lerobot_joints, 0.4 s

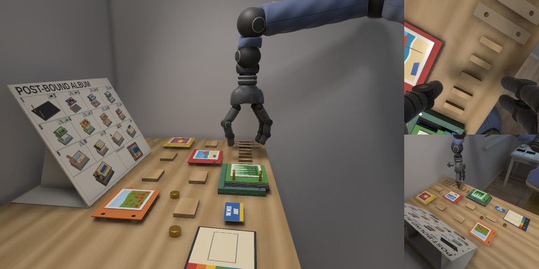R joints 131 63 -134 115 -77 14 -89, 642 -481 67, -1 1 -100, -70 -72 0, 83, tips 0 -54 177, 15 52 178, -15 52 178. Torso joints 593. Base. Camera 347 365 295, 46 -85 -23, -88 -48 -1
{"j1.pos": 130.8, "j2.pos": 62.9, "j3.pos": -133.7, "j4.pos": 114.8, "j5.pos": -77.3, "j6.pos": 13.5, "j7.pos": -89.3, "grip.pos": 55, "thumb_x.pos": 0.0, "thumb_y.pos": -53.9, "thumb_z.pos": 176.9, "index_x.pos": 15.2, "index_y.pos": 51.8, "index_z.pos": 178.1, "middle_x.pos": -15.2, "middle_y.pos": 52.1, "middle_z.pos": 177.9, "t1.pos": 593.3, "forward.pos": 0.0, "left.pos": 0.0, "turn_left.pos": 0.0}

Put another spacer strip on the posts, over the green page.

{"j1.pos": 130.1, "j2.pos": 64.6, "j3.pos": -133.4, "j4.pos": 109.8, "j5.pos": -79.1, "j6.pos": 13.4, "j7.pos": -79.0, "grip.pos": 55, "thumb_x.pos": 0.0, "thumb_y.pos": -53.9, "thumb_z.pos": 176.9, "index_x.pos": 15.2, "index_y.pos": 52.2, "index_z.pos": 178.1, "middle_x.pos": -15.2, "middle_y.pos": 51.5, "middle_z.pos": 178.3, "t1.pos": 593.3, "forward.pos": 0.0, "left.pos": 0.0, "turn_left.pos": 0.0}
